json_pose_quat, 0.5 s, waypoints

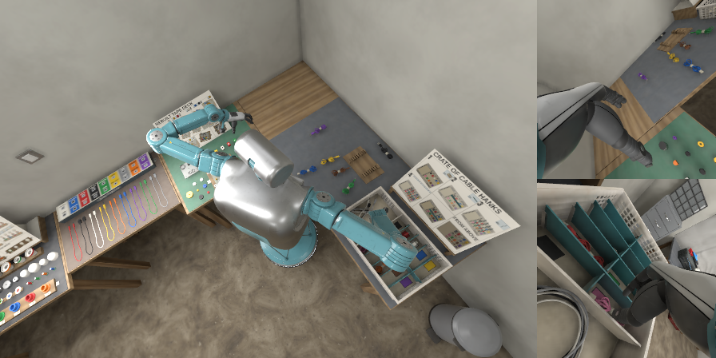R 100 -520 84, -8 22 -97, -52 -84 -15, 18, tips 15 23 124, 15 69 125, 7 44 69. L 348 345 308, 0 0 -100, -83 56 0, 96, tips 15 12 123, 21 -106 124, 4 -106 125. Base. Camera -209 -330 1450, 27 32 -91, 45 -88 -17
{"right": {"position": [0.100, -0.520, 0.084], "rotation": [0.099, -0.957, 0.264, 0.067], "gripper": 0.018, "thumb": [0.015, 0.023, 0.124], "index": [0.015, 0.069, 0.125], "middle": [0.007, 0.044, 0.069]}, "left": {"position": [0.348, 0.345, 0.308], "rotation": [0.002, -0.469, 0.883, -0.001], "gripper": 0.096, "thumb": [0.015, 0.012, 0.123], "index": [0.021, -0.106, 0.124], "middle": [0.004, -0.106, 0.125]}, "base": [0.000, 0.000, 0.000]}

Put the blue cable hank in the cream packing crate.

{"right": {"position": [0.114, -0.507, 0.170], "rotation": [0.098, -0.958, 0.262, 0.067], "thumb": [0.015, 0.024, 0.124], "index": [0.015, 0.070, 0.125], "middle": [0.007, 0.044, 0.073]}, "base": [0.000, 0.000, 0.001]}
